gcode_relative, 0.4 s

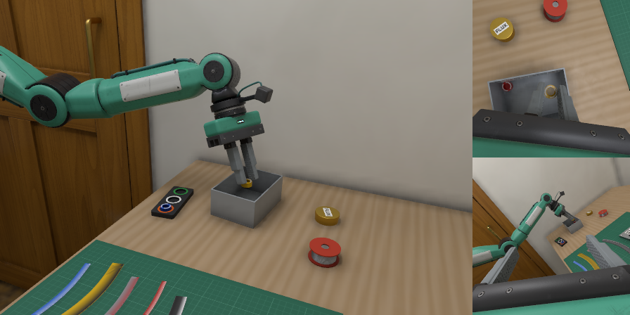R 588 -190 273, 38 92 -7, 85 -37 -38, 110. L 862 289 90, 36 -23 -90, -56 -83 -1, 21. Camera 1008 -366 410, -23 89 -39, 96 26 4

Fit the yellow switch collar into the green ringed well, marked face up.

T2 G91 G1 X-82.1 Y19.6 Z11.1 A0.1 B0.0 C-0.2 S13.7
